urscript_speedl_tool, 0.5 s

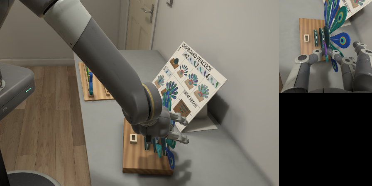R 114 524 612, 28 77 57, 96 -24 -14, 0, tips 0 -11 175, 30 95 176, 0 10 177, -30 94 176. Base. Camera 694, 6 53 85, 99 -11 0

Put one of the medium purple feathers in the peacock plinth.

speedl(in_tool([0.000, 0.010, 0.012, -0.19, 0.00, -0.01]), a=5)
rq_move(255)
set_thumb([0.000, 0.000, 0.000])
set_index([0.000, 0.000, 0.000])
set_middle([0.000, 0.000, 0.000])
set_ring([0.000, 0.000, 0.000])
set_base([0.000, 0.000, 0.000])
